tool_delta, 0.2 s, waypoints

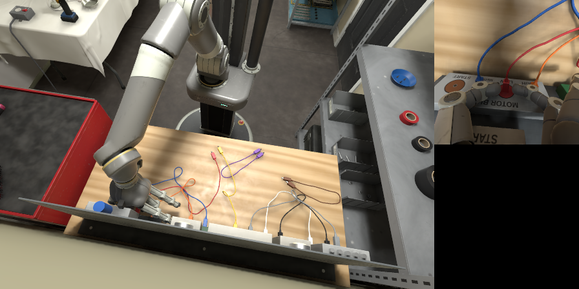R -242 751 136, -7 96 -27, 99 3 -12, 20, tips 0 -23 158, 30 126 156, 0 20 160, -30 127 155. Base. Camera 1666, 3 89 46, 100 -3 0

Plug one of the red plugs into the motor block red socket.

R500500500500500500501t500500500i500499501m500501500r500497503 B500500500
